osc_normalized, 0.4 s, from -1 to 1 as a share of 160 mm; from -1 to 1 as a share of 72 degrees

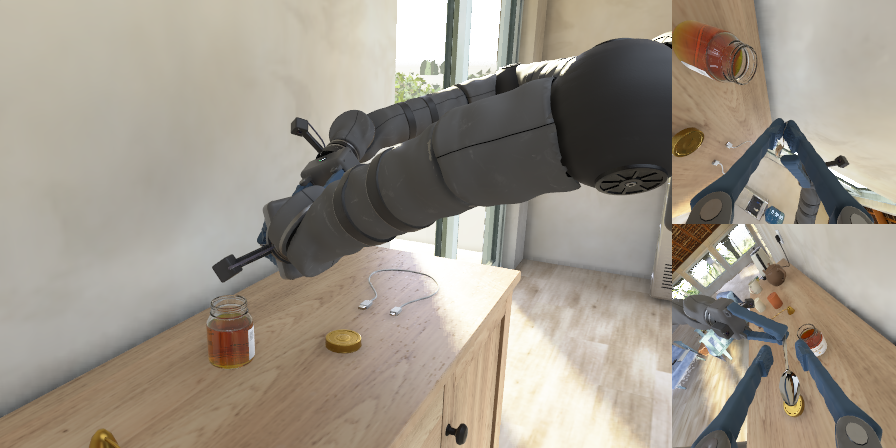R 552 -402 196, 56 71 -43, 61 -70 -38, 36. L 592 -350 178, 13 -93 -34, 21 -31 93, 1. Camera 649 481 445, -18 -95 -27, -98 18 0

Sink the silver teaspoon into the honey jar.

[-0.185, -0.429, 0.146, 0.000, 0.001, 0.005, -0.18, 0.048, 0.009, 0.073, 0.082, -0.148, -0.042, 1.00]
